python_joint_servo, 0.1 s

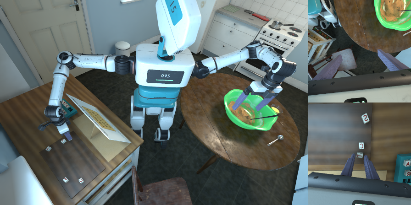R joints 94 98 -118 95 -93 66 54, 296 -577 52, 0 1 -100, -83 -56 0, 32. L joints 4 120 19 101 125 -103 20, 337 424 430, 0 0 -100, 0 100 0, 128. Torso joints 382. Base. Camera 805 -179 1003, -64 14 -75, 7 99 12
right.servo_j([1.637, 1.713, -2.063, 1.666, -1.617, 1.148, 0.938])
right.gripper.move(0.032)
left.servo_j([0.063, 2.098, 0.323, 1.771, 2.182, -1.800, 0.344])
left.gripper.move(0.128)
torso.move(0.382)
base.move(0.000, 0.000, 0.000)

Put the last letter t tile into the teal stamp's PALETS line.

right.servo_j([1.614, 1.691, -2.088, 1.647, -1.608, 1.100, 0.938])
left.servo_j([0.064, 2.097, 0.323, 1.771, 2.181, -1.800, 0.344])
